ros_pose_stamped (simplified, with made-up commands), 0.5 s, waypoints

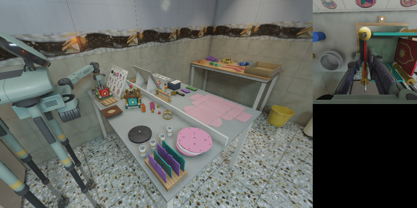R 574 535 101, 0 0 -100, -1 -100 0, 18. Base. Camera 265 -942 663, 51 70 -51, 79 -61 -4
pose: {position: {x: 0.5743, y: 0.5347, z: 0.1011}, orientation: {x: -1.000, y: 0.003, z: -0.002, w: 0.002}}
gripper: {position: 0.0180}
base: {forward: 0.0000, left: 0.0000, turn_left: 0.000}

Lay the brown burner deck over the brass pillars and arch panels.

pose: {position: {x: 0.5702, y: 0.4986, z: 0.1651}, orientation: {x: -1.000, y: 0.003, z: -0.001, w: 0.003}}
base: {forward: 0.0000, left: -0.0001, turn_left: 0.000}
